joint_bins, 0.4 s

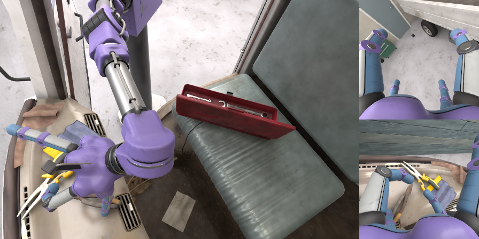R joints -48 129 26 -138 139 -14, 309 -929 298, -74 -33 -58, -10 91 -39, 42, tips 0 -31 163, 146 0 158, 0 30 163, -146 0 157. L joints 52 95 103 -147 114 -87, 473 685 491, 73 42 -54, 57 -80 15, 195, tips 0 110 179, 110 0 179, 0 -110 179, -110 0 179. Camera 580 -965 817, -11 49 -86, 93 35 8

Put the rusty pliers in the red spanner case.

130 129 131 124 138 120 55 128 128 128 128 128 128 128 128 128 128 128 128 127 129 128 130 126 129 255 128 128 128 128 128 128 128 128 128 128 128 128
